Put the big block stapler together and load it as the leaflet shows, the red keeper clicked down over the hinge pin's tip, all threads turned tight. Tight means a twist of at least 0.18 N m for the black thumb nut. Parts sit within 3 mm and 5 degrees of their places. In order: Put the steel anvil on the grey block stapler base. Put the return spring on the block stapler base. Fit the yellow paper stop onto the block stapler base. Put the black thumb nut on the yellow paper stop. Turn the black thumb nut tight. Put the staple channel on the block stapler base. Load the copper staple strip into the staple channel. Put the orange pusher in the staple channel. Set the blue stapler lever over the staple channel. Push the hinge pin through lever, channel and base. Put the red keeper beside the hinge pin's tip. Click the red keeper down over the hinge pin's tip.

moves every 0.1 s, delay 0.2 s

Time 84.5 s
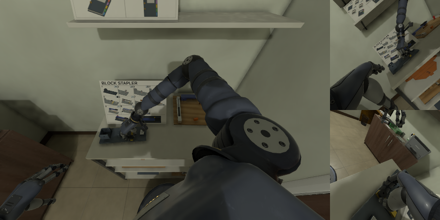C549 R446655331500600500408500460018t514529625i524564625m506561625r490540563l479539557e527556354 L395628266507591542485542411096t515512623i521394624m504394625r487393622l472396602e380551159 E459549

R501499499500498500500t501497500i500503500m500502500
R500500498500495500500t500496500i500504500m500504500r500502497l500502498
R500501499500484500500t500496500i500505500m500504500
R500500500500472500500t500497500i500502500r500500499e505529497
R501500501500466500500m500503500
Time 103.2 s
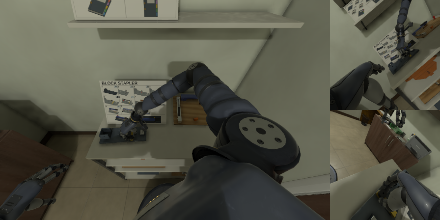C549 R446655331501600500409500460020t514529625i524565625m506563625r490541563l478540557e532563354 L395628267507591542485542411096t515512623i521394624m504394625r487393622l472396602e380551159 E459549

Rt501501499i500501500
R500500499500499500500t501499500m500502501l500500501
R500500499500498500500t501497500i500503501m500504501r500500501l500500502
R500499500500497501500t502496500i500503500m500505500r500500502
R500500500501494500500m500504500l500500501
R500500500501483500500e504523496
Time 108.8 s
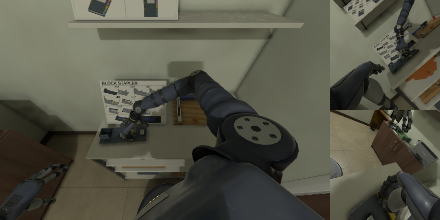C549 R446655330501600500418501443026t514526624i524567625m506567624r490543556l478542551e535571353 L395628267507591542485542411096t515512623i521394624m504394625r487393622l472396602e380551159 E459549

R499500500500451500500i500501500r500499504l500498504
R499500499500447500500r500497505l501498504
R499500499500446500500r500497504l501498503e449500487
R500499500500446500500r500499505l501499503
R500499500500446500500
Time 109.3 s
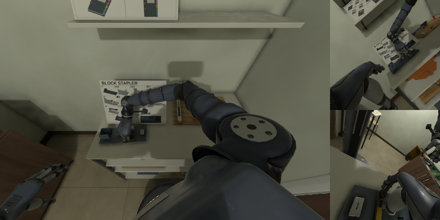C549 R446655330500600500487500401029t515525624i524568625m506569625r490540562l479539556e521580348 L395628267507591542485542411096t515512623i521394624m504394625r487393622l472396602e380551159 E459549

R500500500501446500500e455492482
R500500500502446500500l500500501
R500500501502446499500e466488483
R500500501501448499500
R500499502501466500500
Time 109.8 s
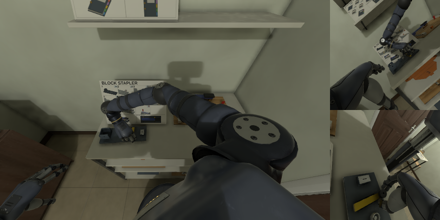C549 R446655330499600499576500436029t515525624i524569625m506569625r490540566l479538559e497577340 L395628267507591542485542411096t515512623i521394624m504394625r487393622l472396602e380551159 E459549

R501500501501487500500
hold
hold
Rt500504500i500498500m500497500
R499500500501502500500i500497500m500496500
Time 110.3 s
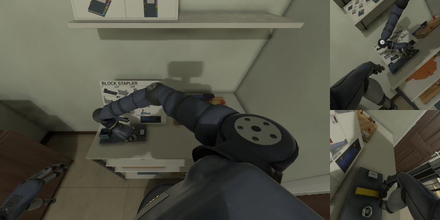C549 R446655330500600499596500471029t515525624i524569625m506569625r490540566l479538559e491574336 L395628267507591542485542411096t515512623i521394624m504394625r487393622l472396602e379551159 E459549

R500500500500503500500i500497500
R500500500500503500500t501505499i500499500m500498499l500501500
R500500500500502500500t501511497i499496499m500495498r500500497l500501498
R500500500500505500500l501500497
R500500500500523500500t501509498r500500497l501500497e508500505
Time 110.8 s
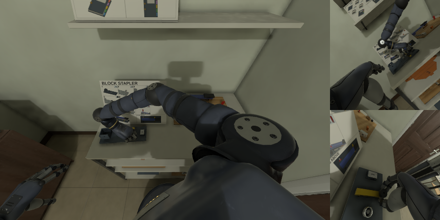C549 R446655330500600500595500468021t515529624i524566625m506565625r490540566l479539559e491575336 L395628267507591542485542411096t515512623i521394624m504394625r487393622l472396602e380551160 E459549

R501500500500543500500t501508498r500500497l501501498
R501500501500552500500l500500498
R501500500500553500500t501507498m500497499r500500497l500500498e534506517
R501500500500553500500t501506499l500500498
R501500500500553501500t501505499i500498500m500498500r499500497l500501498e546501520
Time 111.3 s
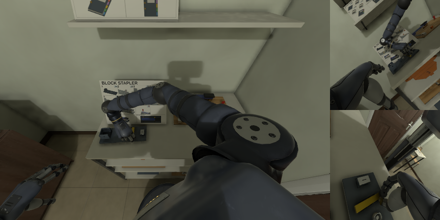C549 R446655330500600500557500418019t515531624i523565625m506564625r491540561l479539555e497576340 L395627267507591542485542411096t515512623i521394624m504394625r487393622l472396602e380551159 E459549

R500500500500554501500r499501498
R500500500500554501500i500499500l500501499
R501500500500553501500t500504499m500499500r500502500e549496512
R501500499499551501500t500503500i500500499r500501501l500500501
R500500499499543501500t500502500i500501500m499500500r500500502l500500502e529486507
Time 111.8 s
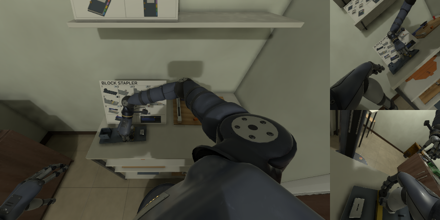C549 R446655331501600501463501407019t515530624i523565625m507564625r490541558l478541552e521577349 L395627267507591542485542411096t515512623i521394624m504394625r487393622l472396602e379551159 E459549

R500500499500534500500r500499503l501499503
R500500500500530500500t502502500
R500500499500525500500r500500502l501499502e503483504
R500500499500513501500t502501499m501501500r500500502l500500502
Rt501500499i500498500r500499505l500499504
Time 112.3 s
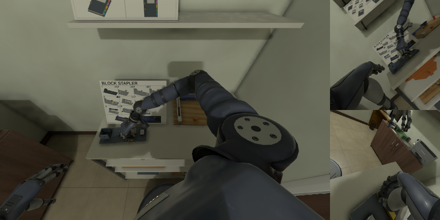C549 R446655331501600500412500453021t514529625i524566625m506564625r490541561l479540555e535570353 L395628267507591542485542411096t515512623i521394624m504394625r487393622l472396602e380551159 E459549

Rr500499503
Rt501501500r500500502l500500502
Rt501497500i500504500m500504500r500500501
R500500500500499499500t501496500
R500500500500498500500t501496500
R500500500500498500500t500499500
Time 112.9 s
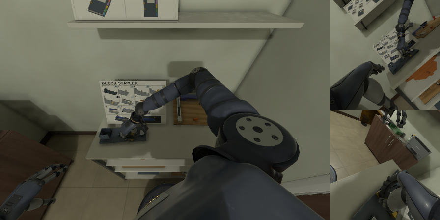C549 R446655330500600500409500459023t515527624i524565625m507566625r490540566l479539559e535568353 L395628267507591542485542411096t515512623i521394624m504394625r487393622l472396602e380551159 E459549

R500500500500493500500
R500500500500482499500e500518496
R500500501500472500500e497527493
R500500500500466500500
R500500500500458500500
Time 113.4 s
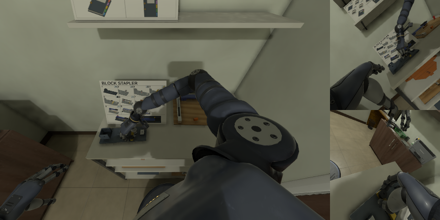C549 R446655330500600500415501447029t515524624i524569625m507569625r490540566l479539559e535571352 L395628267507591542485542411096t515512623i521394624m504394625r487393622l472396602e380551159 E459549

R499500499500451500500
R499500499499447500500
R499500499500446500500e448500487
R500499500500446500500
R500499500501446500500
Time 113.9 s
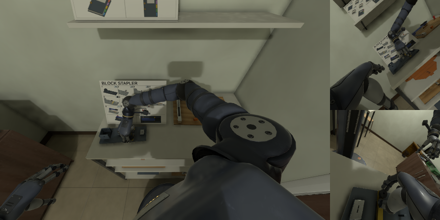C549 R446655330500600500480500402029t515525624i524569625m507569625r490540566l479539559e520580348 L395628267507591542485542411096t515512623i521394624m504394625r487393622l472396602e380551159 E459549

R500500500501446500500e456493481
R500500500501446499500
R500500501502446499500e467487484
R500500501502450500500
R500499502501468500500
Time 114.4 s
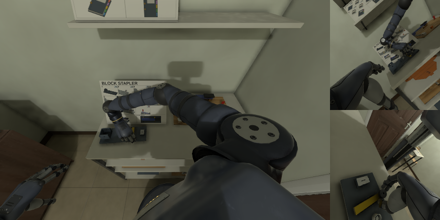C549 R446655330500600498571499430029t515525624i524569625m507569625r490540566l479539559e497578339 L395628267507591542485542411096t515512623i521394624m504394625r487393622l472396602e380551159 E459549

R501500501
R501500501501498500500
hold
hold
R500500500500501500500t500504500i500497500m500497500
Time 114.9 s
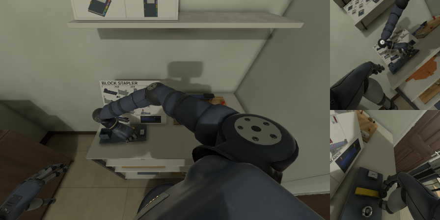C549 R446655330500600500596500471029t515525624i524569625m507569625r490540566l479539559e490574336 L395628267507591542485542411096t515512623i521394624m504394625r487393622l472396602e380551159 E459549

R500500500500502500500i500499500m500498500
R500500500500503500500t501511498i500495499m499495498r500501498l500500498
R500500500500503500500t500502500i500499500m500498500r500501500l501500500
R500500500500502500500t500508498i500496499m500496499r500500498l500500499
R500500500500505500500t500508498i499496499m500496499r500500497l501500497
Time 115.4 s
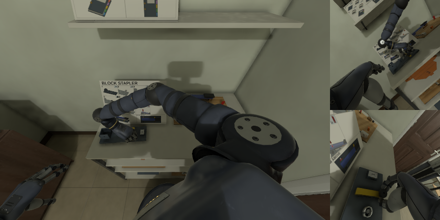C549 R446655330500600500595500469022t515529624i524567625m506566625r490540566l479539559e491574336 L395628267507591542485542411096t515512623i521394624m504394625r487393622l472396602e380551159 E459549

R500500500500523500500i499495499l501500497e506502504
R500500500500543500500t501506498m500497499r500500497
R501500501500552500500t501503499i500498500m500499500r500500497l500500498
R501500501500553500500t501501500i500499500m500500501e534504518
R501500500500553500500t502501500r500501498l500501499
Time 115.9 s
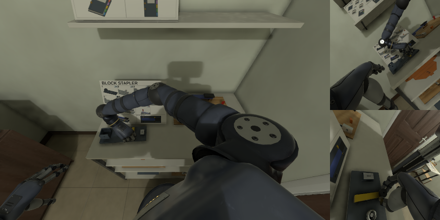C549 R446655330500600500579500438018t515531623i523565625m506563624r490540562l479539556e494576338 L395628267507591542485542411096t515512623i521394624m504394625r487393622l472396602e380551160 E459549

R500500500500553501500
R501500500500553501500r500501500e550500518
R502500501500553501500r500500501l500500501
R502500500500553500500t502501500r500500502l500500502
R502500500500552501500r500500503e544492509
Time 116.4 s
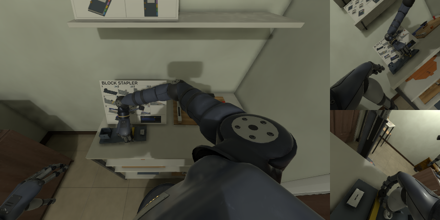C549 R446655330500600501502500400020t514530624i524565625m506563625r490541560l479540554e516577347 L395627267507591542485542411096t515512623i521394624m504394625r487393622l472396602e380551159 E459549

R501500499500544501500t502500500l500499502e531484508
R501500499500535501500i500500501
R500501499500530501500r500499501l500499501e509482505
R500500499500523501500t501501500r500499501l500500501
R500499499500512500500t500501500i500499499
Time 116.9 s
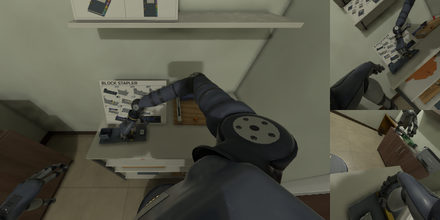C549 R446655331501600500419501441021t515528624i524565625m506564625r491541563l479539557e534572352 L395627267507591542485542411096t515512623i521394624m504394625r487393622l472396602e379551159 E459549

R500500499500504500500m500501500r499500501
R500500499
Rl501500501
hold
R500500500500499500500i500501500r500500501
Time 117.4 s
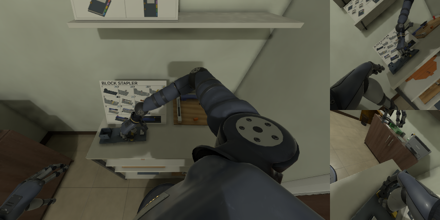C549 R446655330500600500409500460022t515528624i524565625m506564625r490540564l478539558e535568353 L395628267507591542485542411096t515512623i521394624m504394625r487393622l472396602e380551159 E459549

R500500500500498500500t501500500i500502500m500502500
R500500500500498500500t500498500i500503500m500504500r500500501l500500501
R500500500500498500500t500497500i500503500m500504500
R500500500500492500500m500503500
R500500500500480500500e500521495
R500500500500470500500e496529492
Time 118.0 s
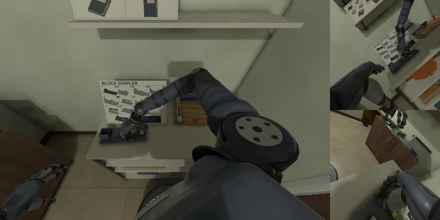C549 R446655330500600500410500457027t515526624i524568625m506568625r490540566l479539559e535568353 L395628267507591542485542411096t515512623i521394624m504394625r487393622l472396602e380551159 E459549

R501501500500464500500
R500500500500456500500
R499500499500450500500
R498499499500447500500e450502490
R499500499500446500500
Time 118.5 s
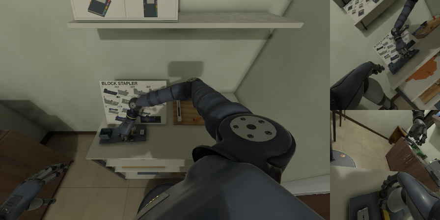C549 R446656330500600500447500415029t515525624i524569625m506569625r490540566l479539560e529579350 L395628266507591542485542411096t515512623i521394624m504394625r487393622l472396602e379551159 E459549

R500499500500446500500
R500500500501446500500e452494482
R500500501502446500500
R500500501502446499500e462490482
R500500501501446499500e467487484
